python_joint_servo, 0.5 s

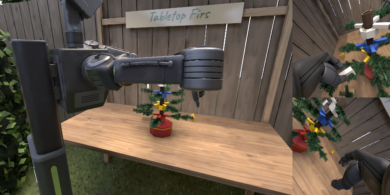R joints 115 76 -124 117 75 -31 3, 524 -282 287, 30 -5 -95, 72 67 19, 46, tips 13 10 104, 20 68 105, 6 68 105, -8 34 55, -18 33 50. L joints 113 47 -119 100 105 -39 21, 557 139 311, -13 -18 -97, -86 50 2, 7, tips 13 -29 105, 20 -48 106, 5 -49 105, -9 -36 47, -18 -35 43. Torso joints 709. Base. Camera -164 -704 541, 62 73 -29, 77 -64 0
right.servo_j([2.014, 1.326, -2.166, 2.035, 1.305, -0.534, 0.049])
right.gripper.move(0.046)
right.move_thumb(0.013, 0.010, 0.104)
right.move_index(0.020, 0.068, 0.105)
right.move_middle(0.006, 0.068, 0.105)
right.move_ring(-0.008, 0.034, 0.055)
right.move_little(-0.018, 0.033, 0.050)
left.servo_j([1.979, 0.824, -2.082, 1.737, 1.825, -0.674, 0.359])
left.gripper.move(0.007)
left.move_thumb(0.013, -0.029, 0.105)
left.move_index(0.020, -0.048, 0.106)
left.move_middle(0.005, -0.049, 0.105)
left.move_ring(-0.009, -0.036, 0.047)
left.move_little(-0.018, -0.035, 0.043)
torso.move(0.709)
base.move(0.000, 0.000, 0.000)

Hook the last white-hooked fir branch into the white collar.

right.servo_j([1.551, 1.307, -1.959, 1.706, 2.170, -0.414, -1.405])
right.move_index(0.020, 0.068, 0.106)
right.move_little(-0.017, 0.033, 0.050)
left.servo_j([2.134, 0.651, -2.086, 1.725, 1.710, -0.754, 0.758])
left.gripper.move(0.000)
left.move_thumb(0.015, -0.045, 0.098)
left.move_index(0.018, -0.038, 0.102)
left.move_middle(0.005, -0.042, 0.102)
left.move_ring(-0.009, -0.037, 0.046)
torso.move(0.711)
